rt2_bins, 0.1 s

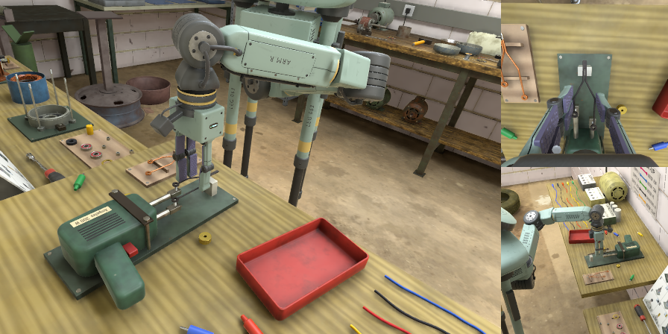R 698 -1 972, 0 0 -100, 39 92 0, 37. Camera 1180 226 1336, -82 -21 -53, -31 95 11

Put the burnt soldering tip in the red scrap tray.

0 129 132 135 128 128 128 188
